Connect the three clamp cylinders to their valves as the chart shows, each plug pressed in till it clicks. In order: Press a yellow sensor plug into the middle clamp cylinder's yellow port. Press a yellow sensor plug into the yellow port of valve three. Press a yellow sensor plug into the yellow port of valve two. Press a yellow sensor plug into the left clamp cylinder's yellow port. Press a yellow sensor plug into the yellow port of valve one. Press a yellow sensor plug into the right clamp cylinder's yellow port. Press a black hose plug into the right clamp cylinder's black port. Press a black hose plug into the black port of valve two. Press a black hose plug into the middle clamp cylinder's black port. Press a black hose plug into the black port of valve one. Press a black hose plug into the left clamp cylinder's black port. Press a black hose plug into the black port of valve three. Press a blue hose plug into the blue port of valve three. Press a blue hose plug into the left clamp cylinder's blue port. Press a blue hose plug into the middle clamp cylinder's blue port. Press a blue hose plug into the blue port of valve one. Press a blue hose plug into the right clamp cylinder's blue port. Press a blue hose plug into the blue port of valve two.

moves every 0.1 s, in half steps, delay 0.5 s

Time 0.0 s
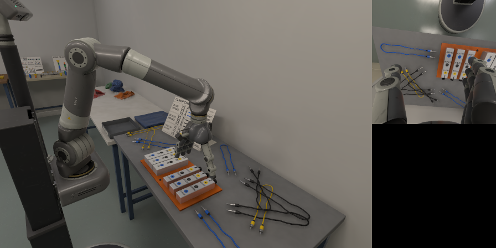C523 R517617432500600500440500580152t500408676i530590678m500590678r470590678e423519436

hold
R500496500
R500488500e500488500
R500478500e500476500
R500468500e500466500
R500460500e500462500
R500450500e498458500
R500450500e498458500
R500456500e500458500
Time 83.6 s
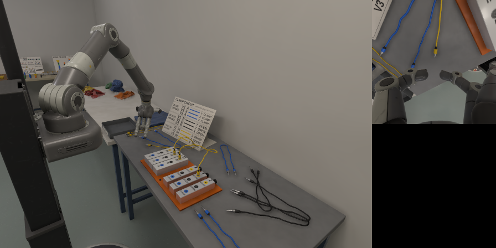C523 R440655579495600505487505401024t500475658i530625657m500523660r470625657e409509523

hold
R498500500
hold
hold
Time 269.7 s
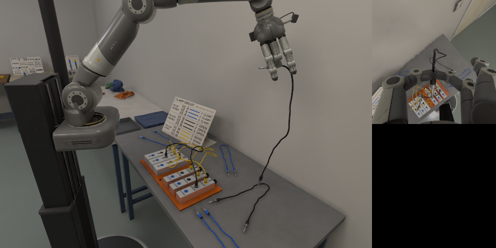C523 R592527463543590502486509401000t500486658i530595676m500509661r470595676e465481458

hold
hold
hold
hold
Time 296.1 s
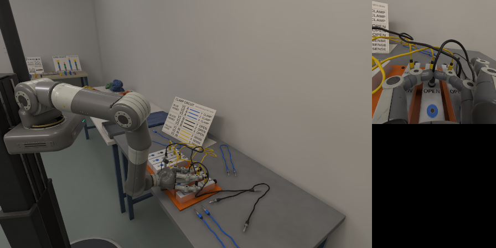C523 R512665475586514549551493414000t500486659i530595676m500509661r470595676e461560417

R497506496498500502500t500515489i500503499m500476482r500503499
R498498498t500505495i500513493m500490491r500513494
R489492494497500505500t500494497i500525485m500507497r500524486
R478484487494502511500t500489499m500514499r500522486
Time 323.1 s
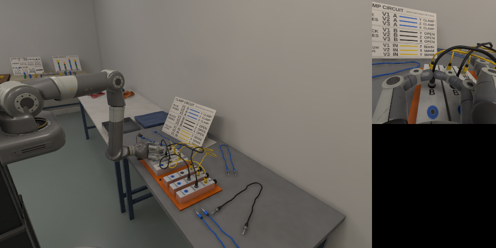C523 R470664539586512549550493414000t500486659i530594676m500508661r470594676e413558514

R498498498498500500500t500513491i500506498m500479485r500506498
R491492495496502503500t500502495i500518490m500496493r500515492
R478484489493502509500t500491499i500523487m500511498r500521488
R467462483490500516500t500489500i500521487m500515499r500521486
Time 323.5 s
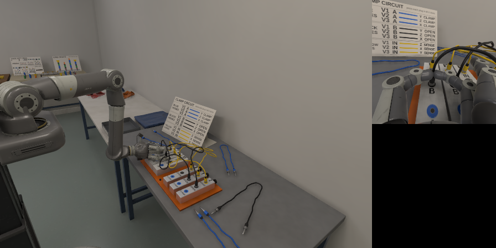C523 R470665539586515549550492414000t500486659i530594676m500508661r470594676e413557515

R462442478489502520500t500489501i500515489m500515502r500515489
R473424484489502522500t500494500i500509492m500508501r500511491
R482412489491502520500i500508492
R491406491493502517500i500506494
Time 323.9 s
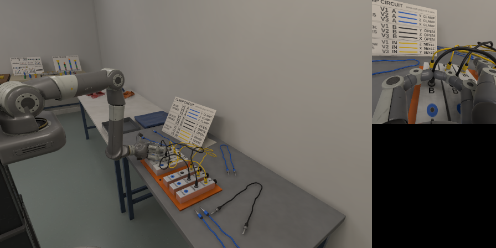C523 R469665538586516548550492414001t500485659i530604671m500509660r470603672e413556515

R497406496495502519500i500507493
R506406499495502519500i500507493
R518410499495502519500i500503497
R530422497493502521500i500500499
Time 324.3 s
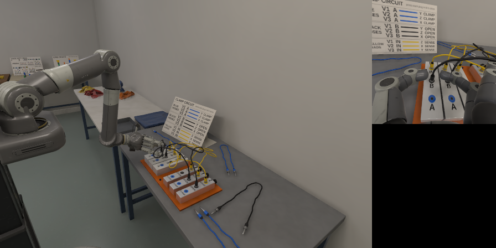C523 R462651535583532546550493414024t500475658i530623659m500523660r470622659e411534512

R541444493492502526500
R551462492490502528500i500501499
R555476491488500528500
R555484491486498529500i500503497
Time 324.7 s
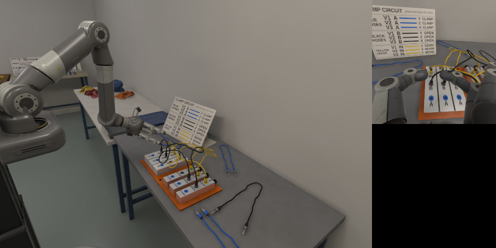C523 R462631534578545543550497413025t500475658i530625657m500523660r470624657e406505500

R555490491486496529500i500505496
R556492493484494527500
R558492493482490527500
R556492493482486527500
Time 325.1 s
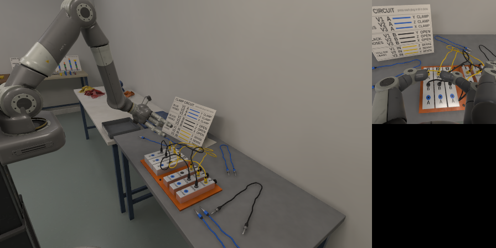C523 R471620532569561538548501412025t500475658i530621661m500523660r470625657e401486483

R555492489480484528500
R552494484478480526500
R551494480476476524500
R548496474474470525500
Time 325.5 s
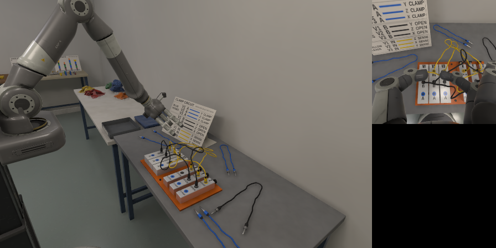C523 R483618530554578533552501414025t500475658i530623659m500523660r470625657e402482475

R547498466474466525500
R544500460473462523500
R540500457475460518500
R534500460478462516500
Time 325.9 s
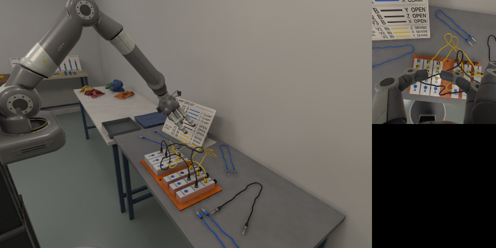C523 R494617527533591525563499422025t500475658i530624658m500523660r470625657e409485473

R529500467484466513500
R526500474487472508500
R519500479491480506500
R512500486493486505500
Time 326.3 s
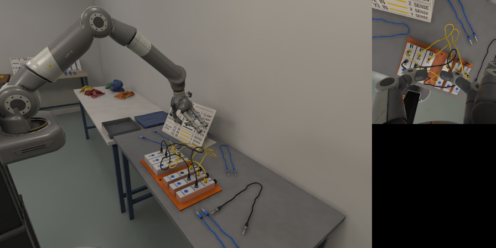C523 R504617519512599512582497443025t500475658i530624658m500523660r470625657e420494473

hold
hold
hold
hold
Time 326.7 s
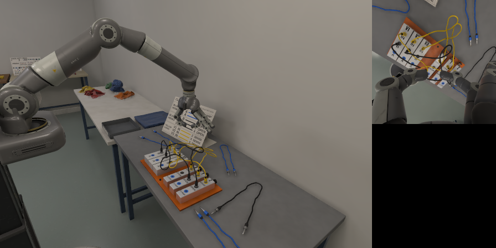C523 R511616512502600502594499465025t500475658i530624658m500523660r470625657e429503472

B501500494
B504500481
R502500498 B507500465
R505500495 B509500452
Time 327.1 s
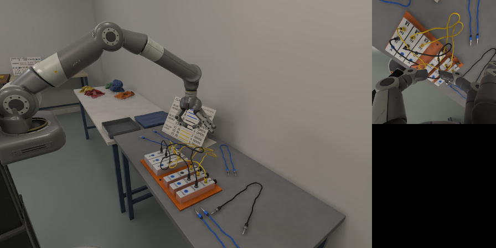C523 R512617511500600500595500469025t500475658i530624658m500523660r470625657e430506472

B511499441
R499500496 B512499434
B513499431
R500500500 B513499432
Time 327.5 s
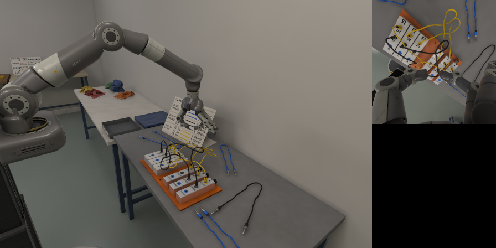C523 R515616505501600500594499465025t500475658i530624658m500523660r470625657e432506471

B512499435
B511499443
B509500454
B506500468
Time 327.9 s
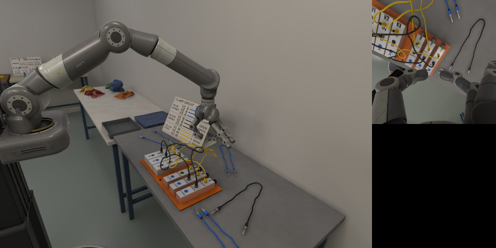C523 R532617474500600500586500449025t500475658i530624658m500523660r470625657e442506458

R499500504 B503500484
R497498507
hold
hold
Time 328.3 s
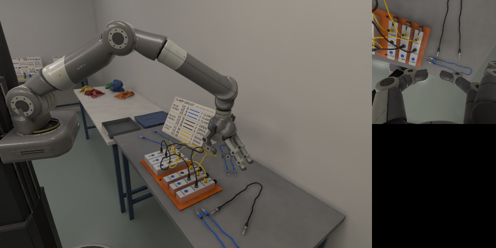C523 R542617441500600500575500433025t500475658i530624658m500523660r470625657e452506441

hold
R500504500
R500520500
R500544502500500502500
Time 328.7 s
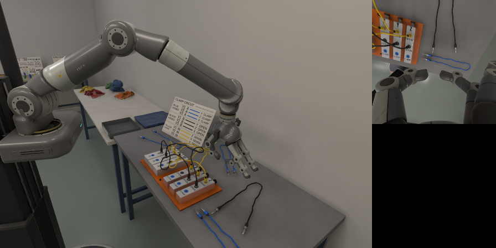C523 R543616435500600500572500430025t500475658i530624658m500523660r470625657e454506436

R502572500
R502592500
R500610500500500500500
R500620502
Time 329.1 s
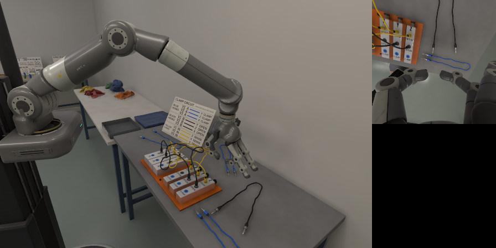C523 R543617435500600500572500430025t500475658i530624658m500523660r470625657e454506436

R500616502
R500604500
R500584500
R500568500501498496500
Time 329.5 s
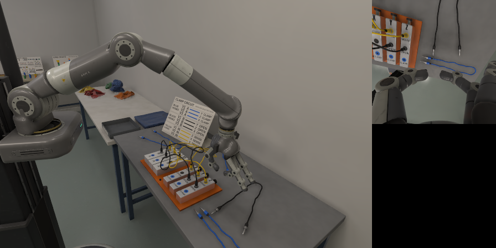C523 R544634435499600500572501430025t500475658i530624658m500523660r470625657e458514436

R502550500
R500538500500500498500
R500518500
hold
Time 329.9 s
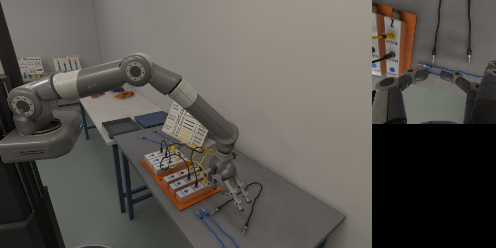C523 R543661435498600500572501430025t500475658i530624658m500523660r470625657e466532436

R500498500
hold
hold
hold
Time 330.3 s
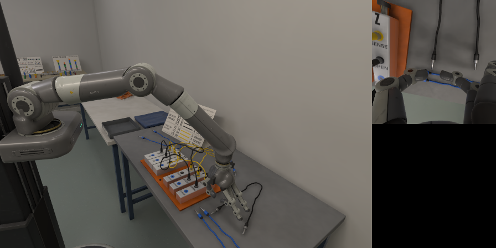C523 R544669435499600500572501431025t500475658i530624658m500523660r470625657e467538436

hold
R509514507500504498500
R519528515497508496500
R522540523498510498500
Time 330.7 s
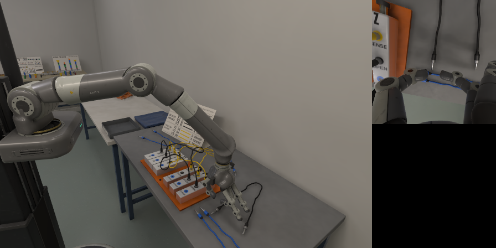C523 R544669435500600500572500431025t500475658i530624658m500523660r470625657e467538436

R525542526497512496500
R519546519497510496500
R514544512
R507536503500502498500
R502524502
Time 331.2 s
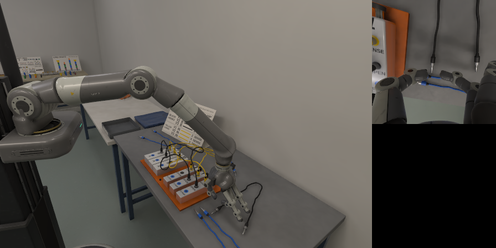C523 R546672437501600499570499429025t500475658i530624658m500523660r470625657e468542438

R500512500
hold
R500500500
hold
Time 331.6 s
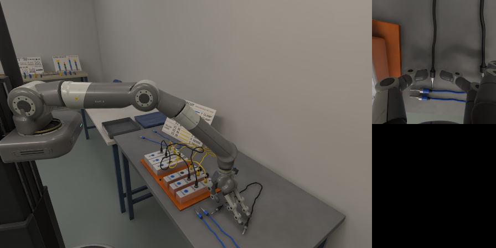C523 R550682441502600498565497424025t500475658i530624658m500523660r470625657e469555441

hold
hold
hold
Rt500505500i500501499m500495500
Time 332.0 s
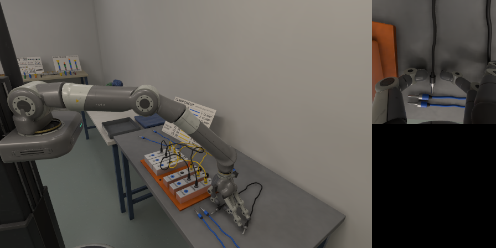C523 R550685441502600498565497424025t500475658i530624658m500523660r470625657e469558441

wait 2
Rt500503500m500495500
Rt500503500m500495500
Rt500503500
Rt500504500m500495500
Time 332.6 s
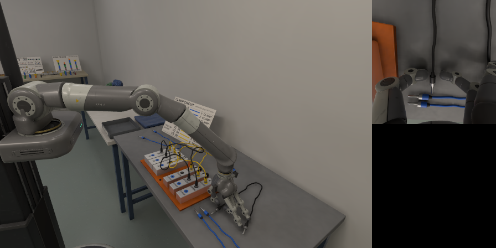C523 R550685441502600498565497424021t500477658i530623658m500521660r470625657e469558441

Rt500504500m500495500
Rt500504500m500495500
Rt500504500m500495500
Rt500505499m500496500
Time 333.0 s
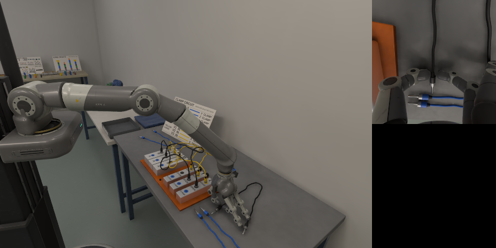C523 R550685441502600498565497424011t500481658i530623659m500515660r470625657e469558441

Rt500502498m500496498r500499501
Rt500508494i500499501m500486491r500495504
Rt500513490i500495504m500478483r500493506
Rt500515490i500491507m500475482r500492506
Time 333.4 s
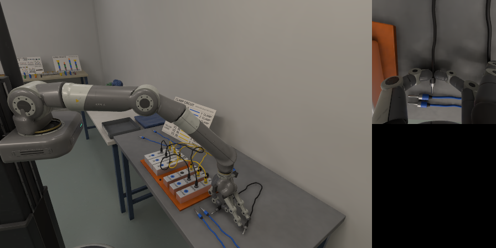C523 R550685441502600498565497424002t500484658i530623659m500510660r470625657e469558441

Rt500516490i500491507m500475482r500492506
Ri500492506r500492506
Ri500492506r500492505
Rt500516490i500492505r500492505
